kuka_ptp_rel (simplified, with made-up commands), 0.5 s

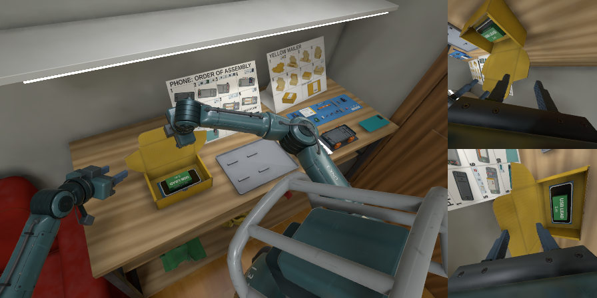R joints 108 4 -86 68 76 -86 -27, 593 35 238, 54 2 -84, -84 -1 -54, 56. L joints 87 68 -75 101 104 -47 -13, 565 243 196, 59 -59 -55, 69 73 -4, 52. Torso joints 254. Base. Camera 64 186 792, 55 -36 -75, -48 -87 6

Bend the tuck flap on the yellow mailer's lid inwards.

R: PTP_REL {A1 -2.81, A2 0.03, A3 -2.63, A4 -1.60, A5 -8.26, A6 7.24, A7 0.80}
R: GRIP(36.0)
L: PTP_REL {A1 0.02, A2 0.03, A3 -0.01, A4 0.07, A5 -0.03, A6 0.01, A7 0.05}
